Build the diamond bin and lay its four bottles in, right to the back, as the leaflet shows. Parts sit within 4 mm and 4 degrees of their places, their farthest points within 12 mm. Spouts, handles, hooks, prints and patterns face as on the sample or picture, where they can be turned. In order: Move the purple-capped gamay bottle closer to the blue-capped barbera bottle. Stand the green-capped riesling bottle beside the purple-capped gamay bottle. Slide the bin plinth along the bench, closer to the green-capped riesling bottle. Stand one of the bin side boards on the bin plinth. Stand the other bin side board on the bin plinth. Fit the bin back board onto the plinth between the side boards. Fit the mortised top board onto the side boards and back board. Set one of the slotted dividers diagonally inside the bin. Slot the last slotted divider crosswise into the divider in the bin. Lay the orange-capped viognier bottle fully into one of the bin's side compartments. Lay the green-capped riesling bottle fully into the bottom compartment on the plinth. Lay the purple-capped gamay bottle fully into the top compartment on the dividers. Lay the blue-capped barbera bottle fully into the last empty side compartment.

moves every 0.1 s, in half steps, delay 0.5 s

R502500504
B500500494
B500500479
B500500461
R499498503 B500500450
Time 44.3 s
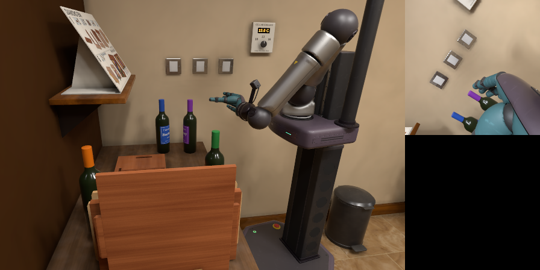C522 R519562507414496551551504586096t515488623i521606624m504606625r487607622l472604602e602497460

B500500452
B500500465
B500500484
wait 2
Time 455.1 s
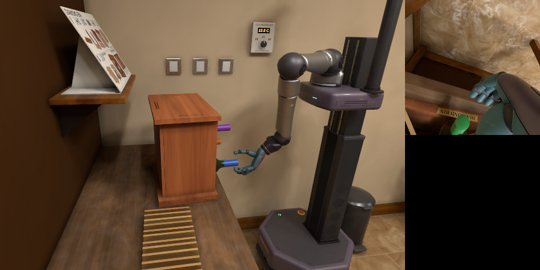C522 R545644529400506507505598480062t515508625i521585625m504586625r487586622l473586610e585530499

R449498488499508498500t501514498i500493499m500495499r500497500l499501499
R443498486500508500500t500497500i500501500m500499500r500498500l499503499
R443498486500508500500t500496500i500501500m500498500r500498500l499502499
R444500488501508497500l499502498
R444500488501508497500i500499500r500498500l499502499
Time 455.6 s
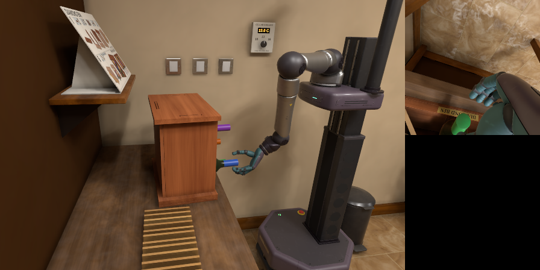C522 R542644528401507508505598480055t515513625i521582625m504584625r488585622l474583611e584529500

R449498488499508498500m500499500
R456498489499506498500l499501499
R472496494
Rl500500499
hold
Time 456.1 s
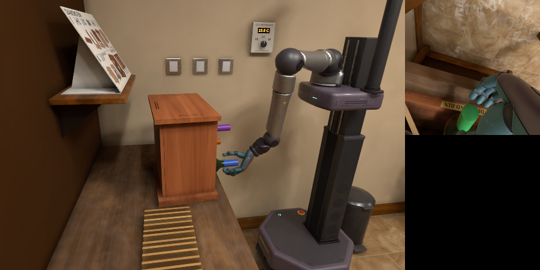C522 R529644525401508514505598480053t515513624i521581625m504581625r488582622l473583610e582526502

Rt500505500i500495500m500495500r500495500l500495500
hold
Ri500495500m500495500r500495500l500495500
Rt500504500i500495500m500495500r500495500l500495500
Rt500504500i500495500m500495500r500495500l500495500
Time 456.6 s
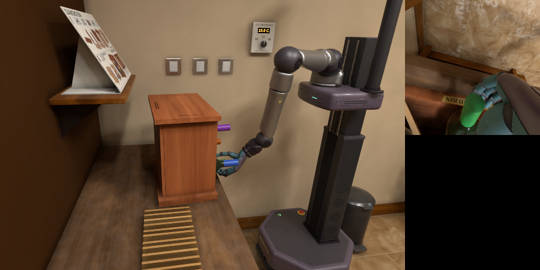C522 R523643524402509517505598480052t515513624i521580625m504580625r488581622l472583609e582525503

Rt500504500i501495500m500495500r500495500l500495500
R501500502t499504500i501495500m500495500r500495500l500495500
Rt499504500i500495500m500495500r500495500l500495500
Rt500504500i500495500m500495500r500495500l500495500
Rt500505500i500497500m500495500r500495500l500495500
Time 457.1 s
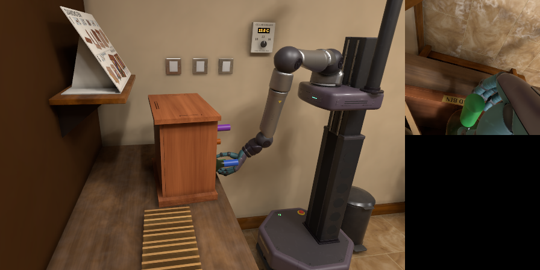C522 R523643524402509517505598480039t515519624i520573625m504573625r488574622l473576609e582525503

Rt500505500i500501500m500501500r500495500l500495500
Rt500505500i500501500m500501500r500495500l500495500
Rt500508498i499493499m500496499r500496500l500496500
Rt502524491i499483495m500490497
Rt505539481i499475490m500485494
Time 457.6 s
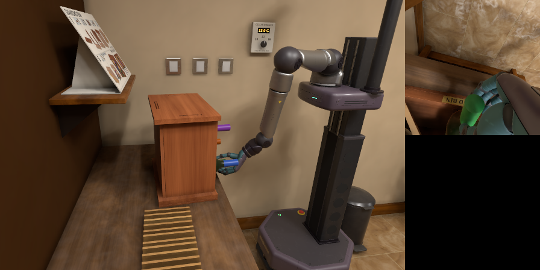C522 R523644524402509517505598480027t515525624i521567626m504567625r488566622l473568609e582525503

Rt506542478i499474489m501485494
R504498503t506542478i498473489m501484494r500498500l500498500
R509496504
R513494504r500499500
R518494504i505472489
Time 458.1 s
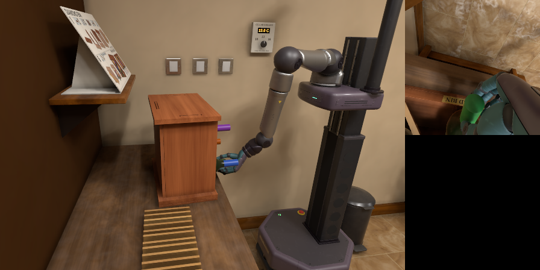C522 R523644524402509517505598480022t515529624i521566626m504566626r488560622l473562609e582525503

R519494506
R514494506
hold
hold
hold
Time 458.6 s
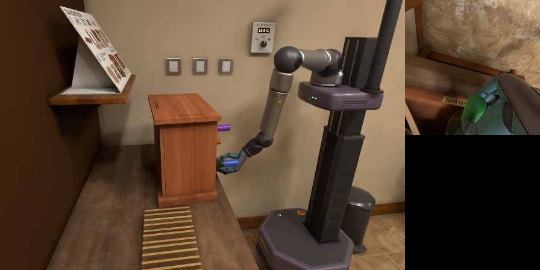C522 R524644524402509517506598480021t514530624i516567625m502566626r488558622l473560609e582524503

R501498502500500500500
Rt505540479i502470488m502483493
hold
hold
Ri496474489
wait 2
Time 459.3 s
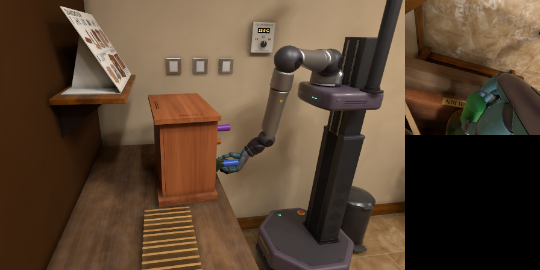C522 R526643524402509517506598480021t514531624i518567626m502566626r488558622l473560609e582524503

hold
Rt507539479m502481492
hold
Rt503524491i496486495m501489496
Rt500502500i499499500m499499500
Rt499498500i500502500m499502500r500502500l500502500
Rt500496500i501503500m500504500r500505500l500505500
Rt500491499i500508499m500508499r500514500l501510500
Rt501485500i497514499m501514499l500517500
Rt501489501i496510500m501508500r500512500l500515500
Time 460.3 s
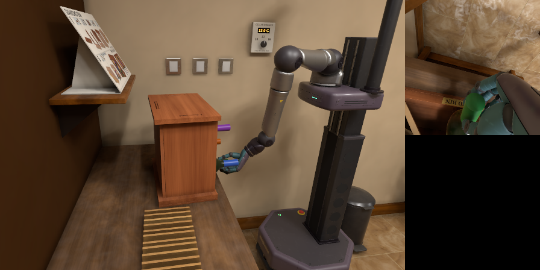C522 R526643524402509516506598480020t514531623i526564626m503567626r488558622l473560609e582524503

Ri496505500m501502500r500508500
Ri497500500
hold
R508498503
R522498507499502503500t500501500
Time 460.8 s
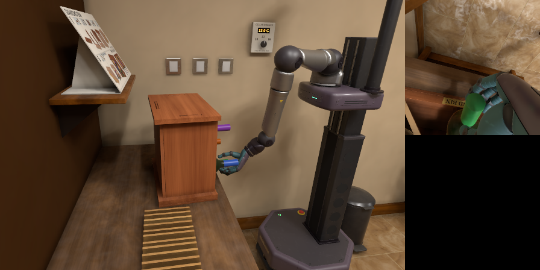C522 R526643525402509517506598480044t514518624i525576625m503579625r488571622l473574610e582524503

R540498511499500503500t500497500i500503500m500503500r500504500l499504500
R557498515
R570500518499494503500t500491500i500509500m500509500r500509500l500509500
R577502519499490503500
R573502519498486505500t501491500i500508500m500508500r500509500
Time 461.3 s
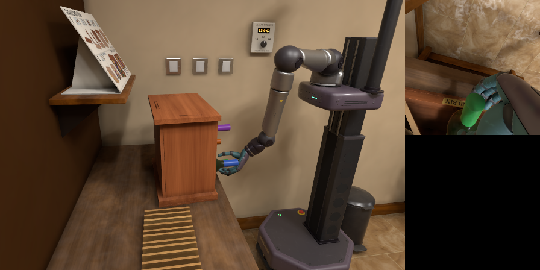C522 R526643525402509517506598480048t515515624i521578625m504578625r488578622l473580609e582524503

R559502514498486505500t501494500i500506500m500506500r500506500l500504499
R542502512
R523500506499494503500t500498500
hold
hold
